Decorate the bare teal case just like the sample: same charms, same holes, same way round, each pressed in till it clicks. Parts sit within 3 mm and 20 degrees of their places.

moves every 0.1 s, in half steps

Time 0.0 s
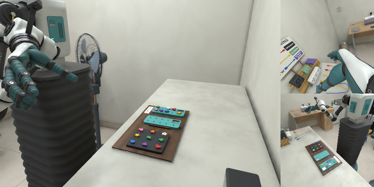C520 R454529341581551472468499405096t515488623i521606624m504606625r487607622l472604602e372564397

R502496504
B499501503
B497502512
B494504525
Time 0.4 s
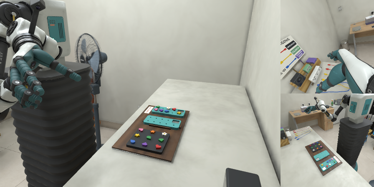C520 R457529343582551474470500405096t515488623i521606624m504606625r487607622l472604602e373564398

R499496504 B491507537
B488509548
B485510559
B482511567
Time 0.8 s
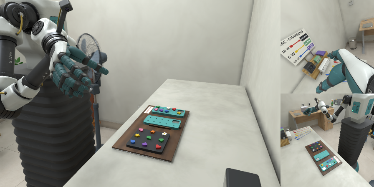C520 R474529360585551486484499401096t515488623i521606624m504606625r487607622l472604602e382564401

B481513574
B480514579
B479514581
B479514582
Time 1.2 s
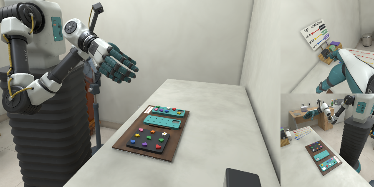C520 R495529391586551506507499400096t515488623i521606624m504606625r487607622l472604602e395564409

B479513581
B480513577
B482512570
B484511564
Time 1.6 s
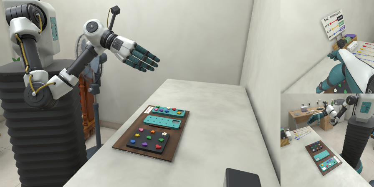C520 R507529423583551524528499404096t515488623i521606624m504606625r487607622l472604602e406563420

B486509554
B488508544
R501498503 B492506533
B495503520
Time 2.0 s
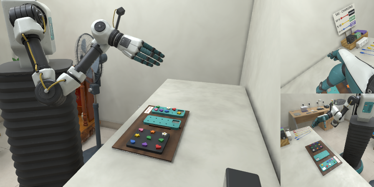C520 R511529442579551533539499408096t515488623i521606624m504606625r487607622l472604602e412563428

hold
hold
hold
hold
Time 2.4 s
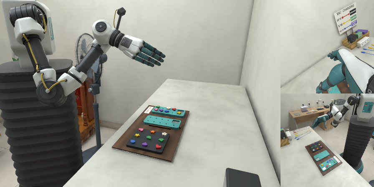C520 R512529442579551534540500408096t515488623i521606624m504606625r487607622l472604602e412563429

hold
hold
hold
hold
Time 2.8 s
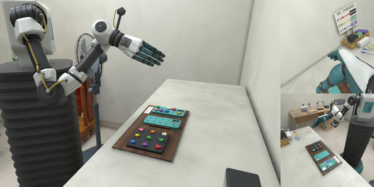C520 R512529443579551534540499408096t515488623i521606624m504606625r487607622l472604602e412564429

hold
hold
Ri499500500m500490500r500497501
Ri497500500m500466493r500476499l501488505
Ri495500500m501445471r501442481l504457504
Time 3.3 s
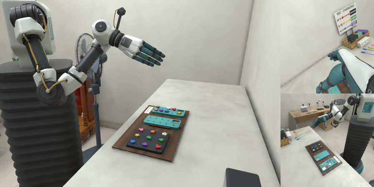C520 R512529443579551534540499408096t515488623i520606624m504594625r487601623l472602603e412564429

Ri495500500m502449457r502439455l507437481
Rm502471460r503460449l506449455
Rm501491478l503476457
Rm501498492
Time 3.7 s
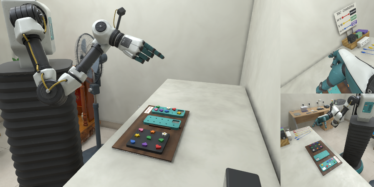C520 R512529443579551534540499408072t515488623i515605624m506544580r490540572l479538569e412564429

Rm500500495l500500494
R501498503t500508502i500486502m500500496r500500496l500500496
R502504504495496504500t500512501i500483498
R509516504490492508500t500512501i500484496
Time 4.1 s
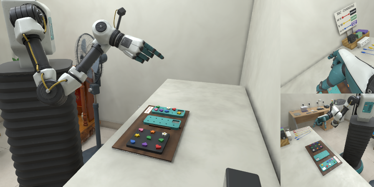C520 R512529443578552534541499409059t515494625i515593625m506544575r490540567l478539561e412564429

R516532501483484515500t500510498i500488486
R524550500476478520500t500509494i501488485
R528568495469470527500t500512486i501489488
R528578490464464531500t500512484i501490495
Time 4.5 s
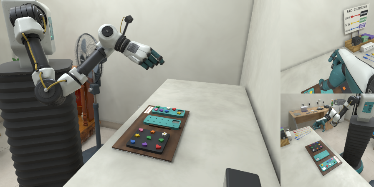C520 R516540442565567535554491416037t516508619i516577609m506544575r490540566l478539560e412562425

R526584484462460530500t501511488i501491499
R522584479465460529500t501512494i501495500
R517580473469462527500t501510498i500495500
R512578469470462526500t500504499
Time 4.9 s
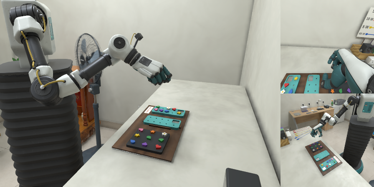C520 R520558437539587531577487438019t517523607i517569608m506544575r490540566l478539560e412558420

R506574463472460522500i500498500
R503572461475462522500t500499500
R499566456478464519500t501503500
R497564452479464517500t500501500i500499500
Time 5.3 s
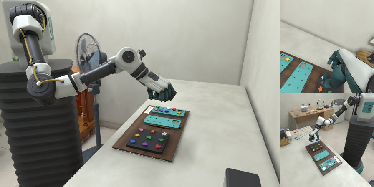C520 R520574429518596522592491463016t517524607i517567608m506544574r490540566l478539560e412555415

R493558447480464515500t500502499i500497499m500500498r500501499l501501498
R490554444482466512500i500499500m500500499r500501500l501500500
R488550443483468510500t500501500m500500501
R486546439483468507500t501502500i500501500m500500501r500500501
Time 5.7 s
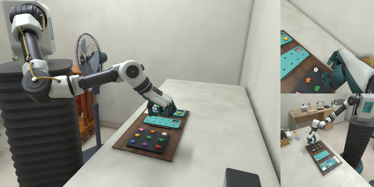C520 R518587417504599513599497487014t517526606i517566608m506544573r490541566l479539560e412550410

R485538437484470506500
R485534437486472503500t500501500
R487526445489478502500
R489518456490482500500
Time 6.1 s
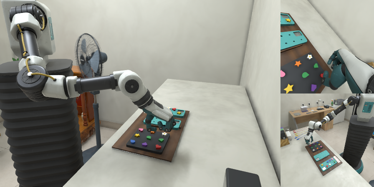C520 R516594403500600503600500507012t517527606i517566608m506544574r490540566l479539560e411546405

R492510473493490500500
R494504484496494499500
hold
hold
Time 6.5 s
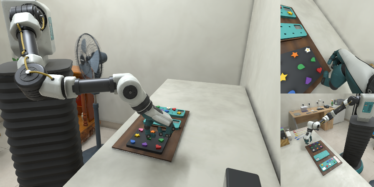C520 R515596399500600500599500512012t517527606i517566608m506544574r490540566l479539560e411545404

hold
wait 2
R497494505
R497492505
hold
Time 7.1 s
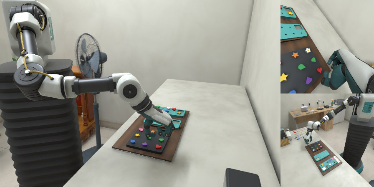C520 R514596399500600500599500512012t517527606i517566608m506544574r490540566l479539560e411544404

hold
hold
R499512504
R499526504
R499536504
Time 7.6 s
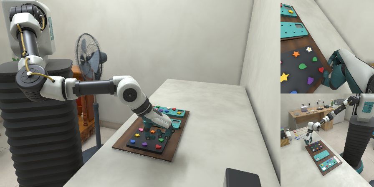C520 R514600400500600500599500512012t517527606i517566608m506544574r490540566l479539560e411546405

R501534503
R501532503
R499526502
R499518502
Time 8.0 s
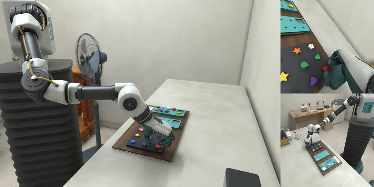C520 R515606400500600500599500512012t517527606i517566608m506544574r490540566l479539560e412549409

R499514502
R499508502
R499504502t500505500i500495500
hold
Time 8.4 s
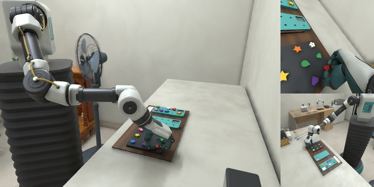C520 R515609400500600500599500512010t517529606i518564608m506544574r490540566l479539560e413550411

hold
Rt500498500i500495500
Rt500499499i500498499r500500499l500500499
Rt501502498i501496498m500500497r500500497l500500498
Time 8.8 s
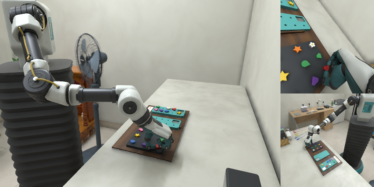C520 R515609400500600500599500512009t517529606i518561608m506543574r490540566l479539560e413551411

Rt501505498l501500497
R496492502t501506498i501496498m500500497r500500497
R496486502m500500497r500500497l501500497
R499478502m500500497
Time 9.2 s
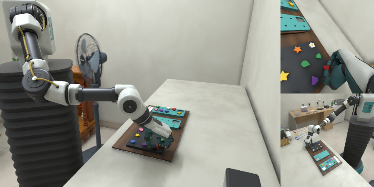C520 R515607400500600500599500512006t518531606i518561608m506544570r490540562l480539556e412550410

R499474504500502500500m500500497r500500497l500500497
R503466514501508498500t500503499i501495498m500500497r500500497
R505462528500516500500
R513468555500532500500m500500497r500501497l500501498
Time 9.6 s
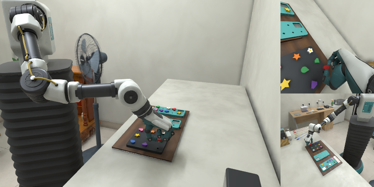C520 R516601403500600500600500504006t518531606i519562608m506544567r491540559l479539554e411550409

R520478580500548500500
R528484597500558500500m500500497
R530486601500564500500m500501498r499501499l500501499
R529492603500564500500
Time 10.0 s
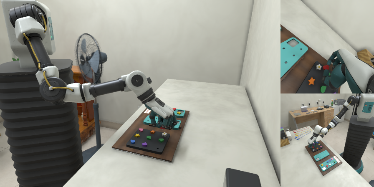C520 R521598421500600501593500464006t518531606i519562608m506544563r490541557l479540552e417561428

R528498604500566500500
R528502604499566502500r500501499l500501499
R529504603499564502500
R527506599499560502500
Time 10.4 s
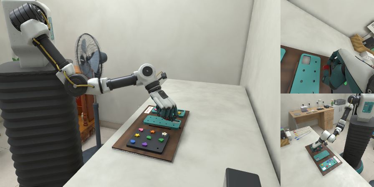C520 R527600442500600501568501427007t518531606i519562608m506545563r490542556l478541551e428563456

R524508592498556499500
R517506567498542499500
R509504543498528499500
R503504517
